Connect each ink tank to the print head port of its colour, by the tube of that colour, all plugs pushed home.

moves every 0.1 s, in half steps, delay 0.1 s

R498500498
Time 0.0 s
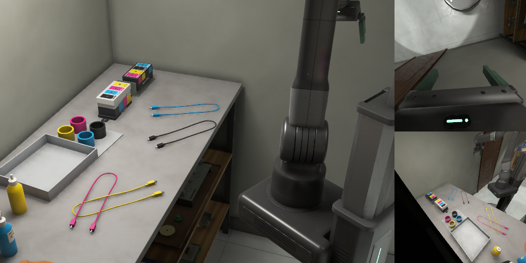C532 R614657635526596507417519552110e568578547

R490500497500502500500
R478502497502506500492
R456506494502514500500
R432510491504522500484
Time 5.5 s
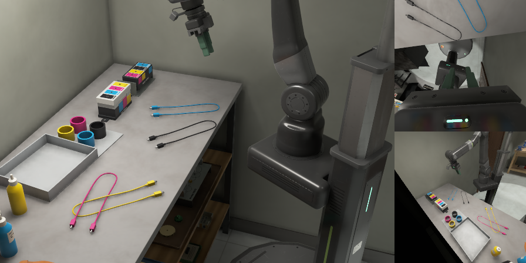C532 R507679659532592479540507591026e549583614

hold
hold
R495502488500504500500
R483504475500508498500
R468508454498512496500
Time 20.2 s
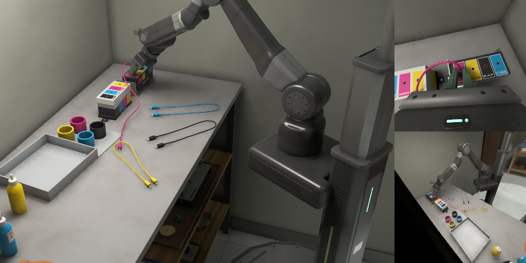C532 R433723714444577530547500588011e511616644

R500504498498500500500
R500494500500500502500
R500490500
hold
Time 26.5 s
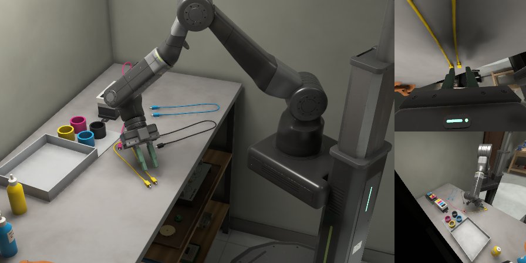C532 R462738570533574441587500549026e494618593

R511518487502498502500
R508512490
R508506492500500500500
R508504492
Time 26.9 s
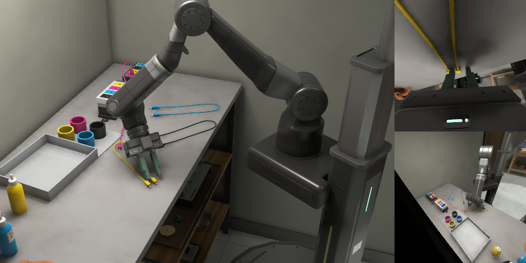C532 R463742567533574442587501550026e493619591

R508504490500500498474
hold
hold
hold
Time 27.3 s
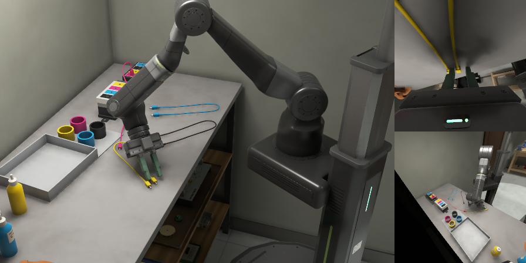C532 R464741567533574441587501550026e493619591

hold
hold
hold
hold
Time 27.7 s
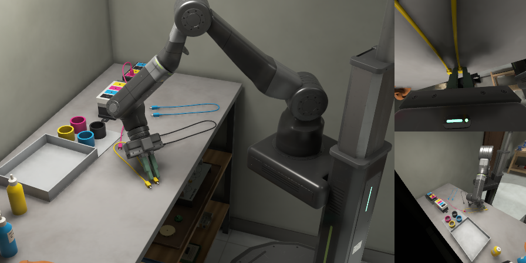C532 R464742566534574441587500550011e493619591

hold
R504492498
R504480500
R503462510502498502500
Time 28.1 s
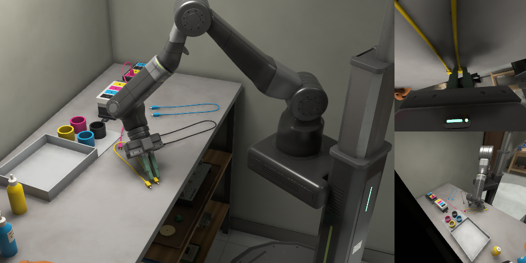C532 R464741566534574442587500550011e494618591

R503452524504494502500
R502448548506490504500
R500454574508488506500
R501464600512484509500
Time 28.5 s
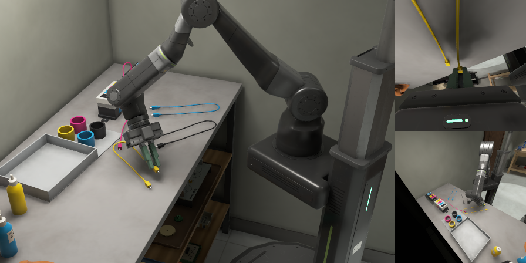C532 R464731574535577446584500554011e500611594

R502472618513478511500
R502476624515476511500
R500476626515478513500
R500476626515478513500
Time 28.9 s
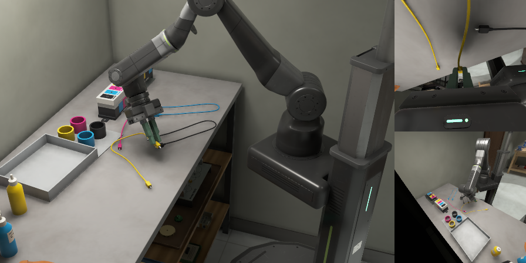C532 R464725599536584459575501567011e504607604

R500476626515478513500
R498476626513478515500
R498476626513476517500
R496478626515478519500
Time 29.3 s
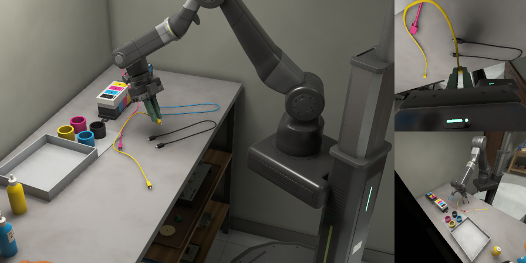C532 R463720627532591473563501578011e508605613

R492480626517482523500
R487484628521486529500
R481486629522490535500
R477488629526494539500
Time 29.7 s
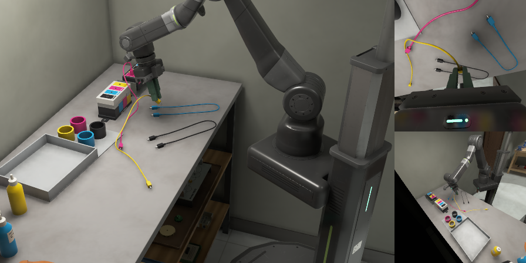C532 R461716655517598489553501585011e514602621

R475488629528498543500
R473488629528498545500
R473486629528498547500
R473486629528498547500
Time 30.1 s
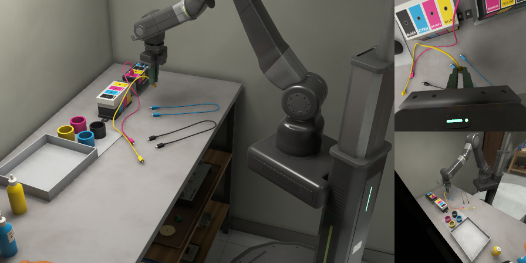C532 R455714683485599508550500587011e520601629

R472484627526496547500
R468486617526498545500
R465490604524500541500
R456496582520500537500
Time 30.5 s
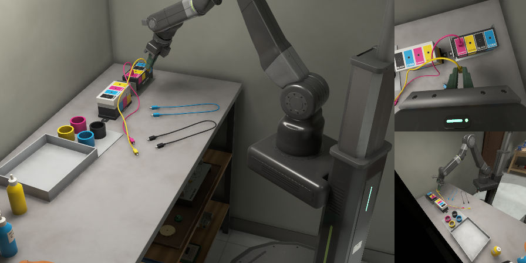C532 R449711709454585525548500588011e522604639

R451504560516500531500
R454512538513500523500
R465518522509500516500
R477520511505500510500
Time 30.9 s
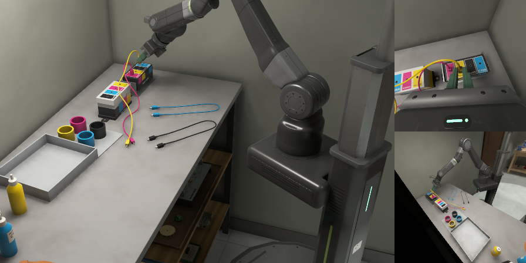C532 R439713721439571534548500588011e519611646

R490520505
R498516500
R500510498500500502500
hold
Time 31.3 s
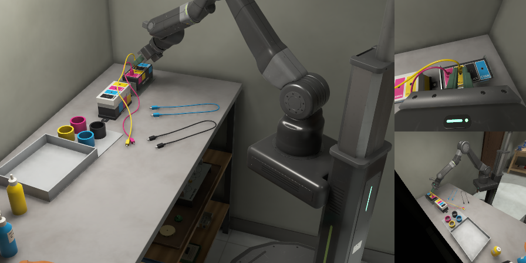C532 R437717722436569535548500588011e517613647

hold
hold
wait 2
R502502498
R502508498500498498500
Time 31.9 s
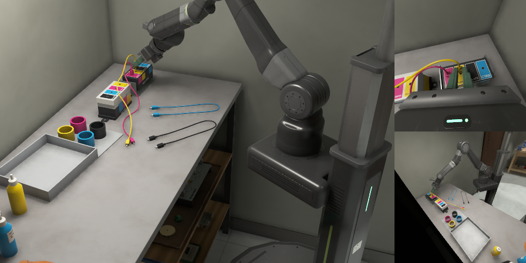C532 R437718722436568535548500588011e517613648

R502512498
R500512498
R502514500502500502500
R502520500
